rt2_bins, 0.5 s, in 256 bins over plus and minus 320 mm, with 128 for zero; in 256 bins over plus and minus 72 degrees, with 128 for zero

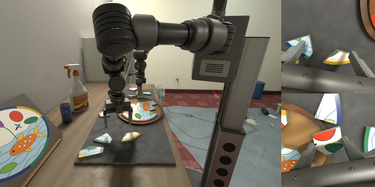R 490 -133 73, 0 0 -100, 17 -99 0, 64. L 438 340 73, 0 0 -100, -80 -60 0, 103. Camera 153 883 449, 29 -89 -34, -95 -32 2

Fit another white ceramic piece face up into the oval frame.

0 129 161 126 129 128 157 126 141 179 125 128 128 122 15
